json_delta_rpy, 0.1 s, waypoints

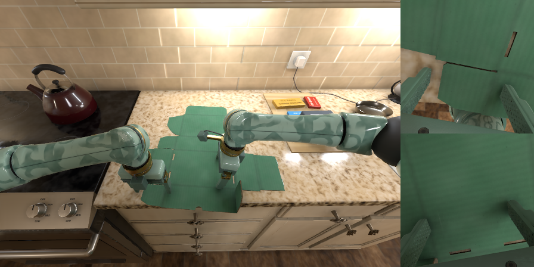R 438 -64 19, 2 17 -98, 100 -6 1, 100. L 375 146 17, -2 -7 -100, -7 -100 7, 90. Base. Head 0 46. Camera 131 0 510, 70 0 -72, 0 -100 0

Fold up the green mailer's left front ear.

{"right": {"position": {"x": 0.4, "y": -0.2, "z": -3.5}, "rotation": {"roll": 0.0, "pitch": 0.1, "yaw": -0.9}}, "left": {"position": {"x": -0.6, "y": 0.0, "z": -3.6}, "rotation": {"roll": -0.1, "pitch": 0.0, "yaw": -0.4}}, "base": {"forward": 0.3, "left": 0.2, "turn_left": 0.0}, "head": {"pan": 0.4, "tilt": 0.1}}
